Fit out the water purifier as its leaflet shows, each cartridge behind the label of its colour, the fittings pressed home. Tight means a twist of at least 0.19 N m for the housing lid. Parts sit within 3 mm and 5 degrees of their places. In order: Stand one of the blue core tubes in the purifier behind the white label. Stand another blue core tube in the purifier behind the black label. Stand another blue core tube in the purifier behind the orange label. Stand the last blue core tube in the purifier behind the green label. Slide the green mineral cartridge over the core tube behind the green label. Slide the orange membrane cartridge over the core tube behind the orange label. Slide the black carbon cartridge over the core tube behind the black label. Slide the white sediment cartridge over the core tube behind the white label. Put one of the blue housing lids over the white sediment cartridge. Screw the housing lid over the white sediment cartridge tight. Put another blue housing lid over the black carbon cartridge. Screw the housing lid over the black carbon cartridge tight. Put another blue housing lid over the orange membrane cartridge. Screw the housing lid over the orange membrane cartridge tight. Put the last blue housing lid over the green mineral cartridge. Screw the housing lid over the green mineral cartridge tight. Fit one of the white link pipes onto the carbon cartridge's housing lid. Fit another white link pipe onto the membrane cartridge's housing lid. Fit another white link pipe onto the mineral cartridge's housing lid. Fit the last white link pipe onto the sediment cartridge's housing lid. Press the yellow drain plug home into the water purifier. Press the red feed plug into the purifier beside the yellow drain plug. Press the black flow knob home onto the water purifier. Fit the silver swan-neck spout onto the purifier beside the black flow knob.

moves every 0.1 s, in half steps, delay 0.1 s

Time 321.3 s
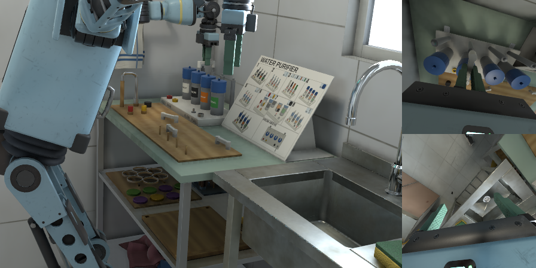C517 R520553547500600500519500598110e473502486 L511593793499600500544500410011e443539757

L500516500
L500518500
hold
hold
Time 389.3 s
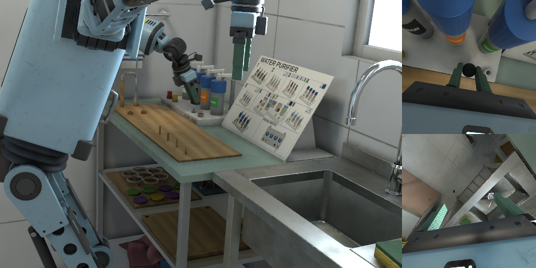C517 R524553534500600500519500598110e477502473 L502620751538591518544500410029e410540750

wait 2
L500516500
L498532501501502502500
L498534501
L501526502
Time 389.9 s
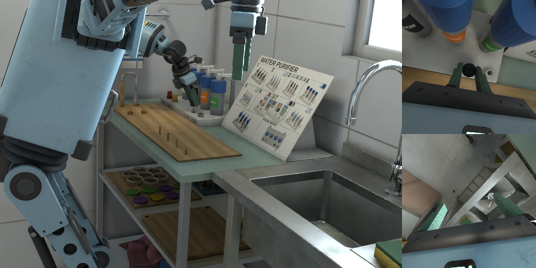C517 R524553534500600500519500598110e477502473 L501625751538591518543500410029e411541750

L502520499
L500514500
hold
hold
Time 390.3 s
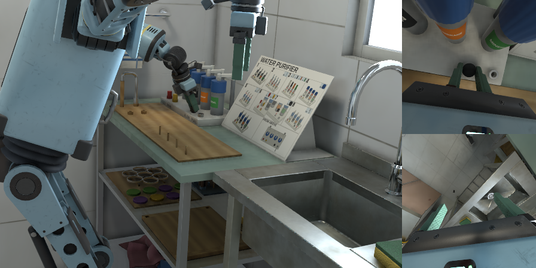C517 R524553534500600500519500598110e477502473 L502628751538591518543500410029e412542750

hold
L500510500
L500516500
L500520500
L500524500
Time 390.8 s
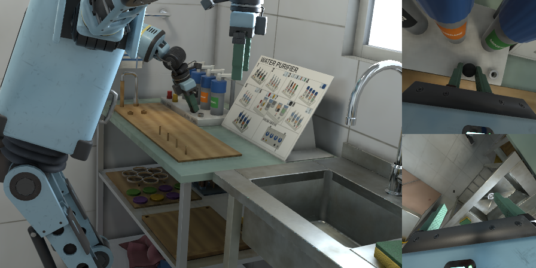C517 R524553534500600500519500598110e477502473 L501628751538590519543500410029e412543750

hold
L500522500
L500514500
L500508500
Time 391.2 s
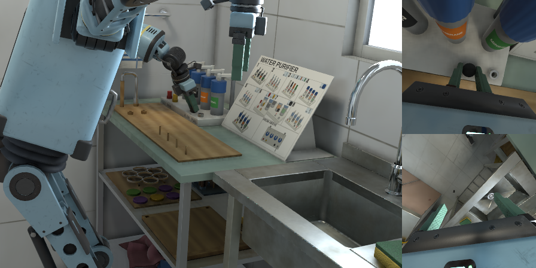C517 R524553534500600500519500598110e477502473 L501628751538590519543500410029e412543750

L500506500
hold
hold
L500502500
L500498500
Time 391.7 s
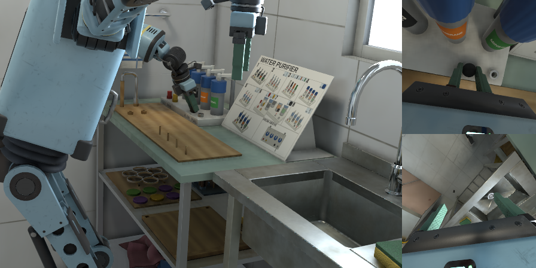C517 R524553534500600500519500598110e477502473 L501628751538591518543500410029e412543750

L500496500
L500494500
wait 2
L500496500
L500500500500500500514
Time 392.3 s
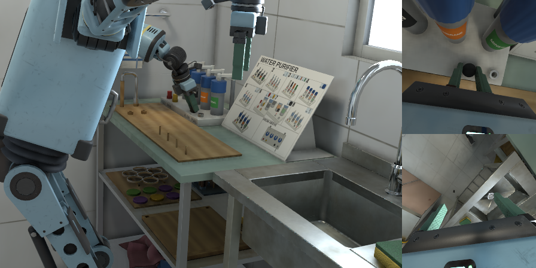C517 R524553534500600500519500598110e477502473 L501628751538591518543500410029e412543750

hold
hold
hold
hold
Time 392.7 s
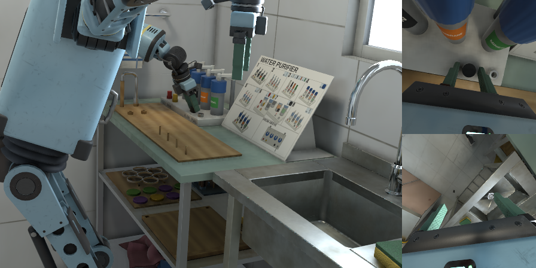C517 R524553534500600500519500598110e477502473 L502628752538591518543500410043e412543750

hold
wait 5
L498482501
L498460501
L492430503
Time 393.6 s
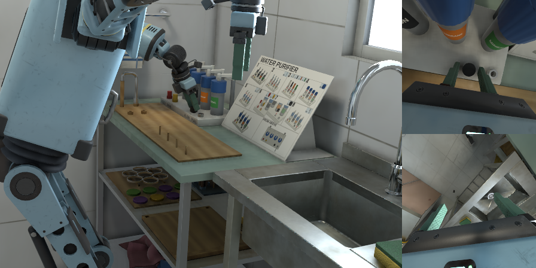C517 R524553534500600500519500598110e477502473 L501624752538591518543500410043e411541750

L483408506498500501487
L462398518498500505500
L443398529495500510500
L422408539492500513500
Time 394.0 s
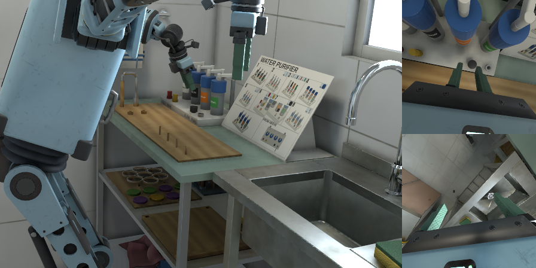C517 R524553534500600500519500598110e477502473 L494603756534592517543500410030e400532749

L410422545491500516500
L401432550488500521500e439472479
L396440554487500524500e453482481
L394448555487500524500e457482481
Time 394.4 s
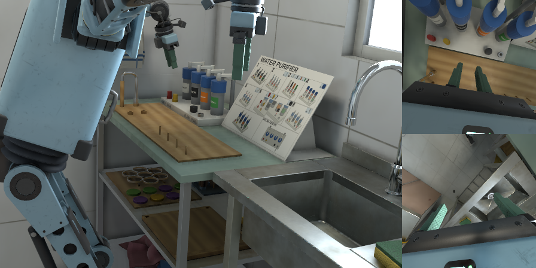C517 R524553534500600500519500598110e477502473 L473587767521597510543500410030e386525745

L390452555487500524500e464484483
L390456555489498523500
L394464553490500520500
L409476548493500515500
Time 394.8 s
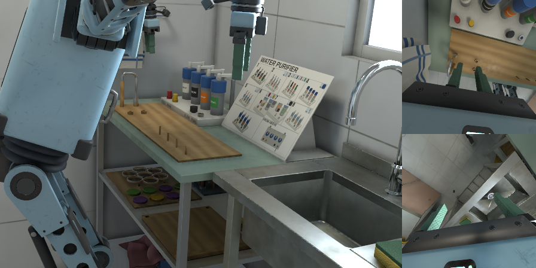C517 R524553534500600500519500598110e477501473 L450577779505600502543500410030e379521741

L429496538495500510500
L458518526
L481530513
L495526504
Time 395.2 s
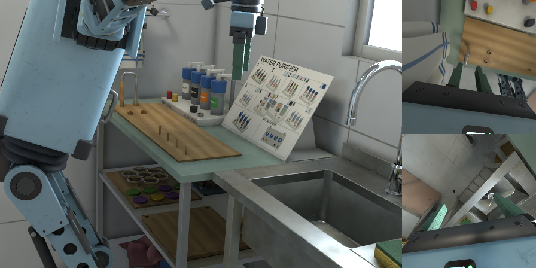C517 R524553534500600500519500598110e477501473 L440580785501600500543500410030e377520740

L500516500
L500508500
hold
hold
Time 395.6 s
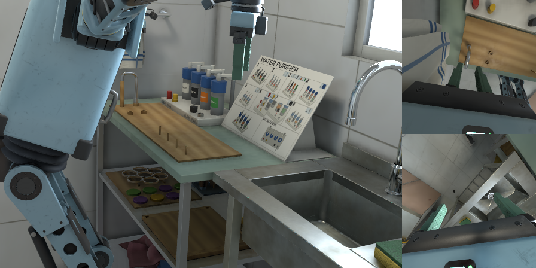C517 R524553534500600500519500598110e477501473 L440582785500600500543500410030e377520740

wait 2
L502516499
L502534499500502500500
L501550502500506500500
L501562504500510500500
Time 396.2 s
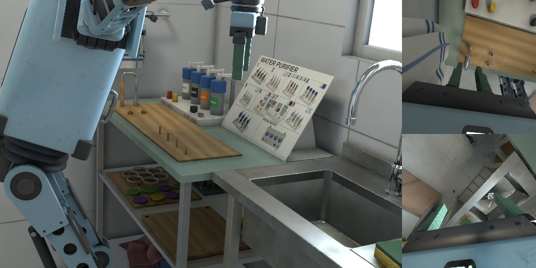C517 R524553534500600500519500598110e477501473 L440587785500600500542500409030e378520740

L501568502500508500500e512516509
L503568501500506500500
L503566501
L500562500
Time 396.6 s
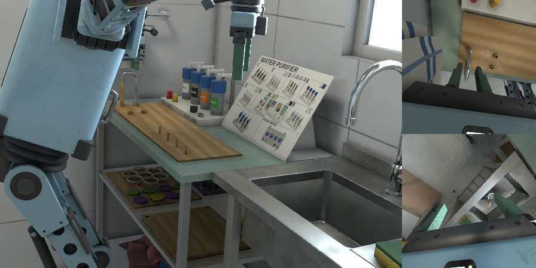C517 R524553534500600500519500598110e477501473 L440602785500600500537500407030e381523742

L500548500
L500534500
L500522500
L500512500
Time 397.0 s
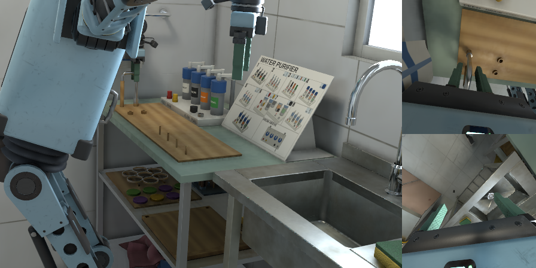C517 R524553534500600500519500598110e477501473 L440611785500600500537500407030e383524743

hold
hold
L500500500500500500470
hold
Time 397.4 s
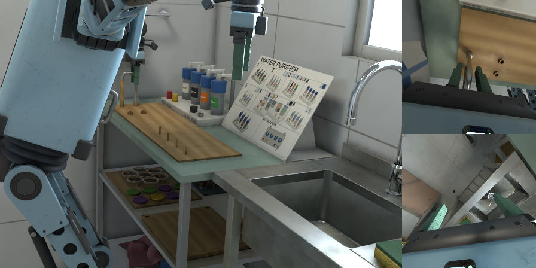C517 R524553534500600500519500598110e477501473 L440612785500600500537500407029e383524743

hold
hold
hold
hold
L500482500
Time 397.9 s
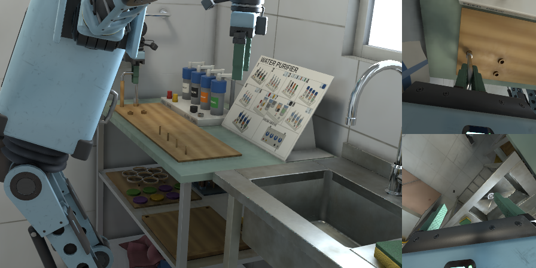C517 R524553534500600500519500598110e477501473 L440612785500600500537500407011e384524743

L502462499
L515440488
L535428473e492500496
L561430457500498500500
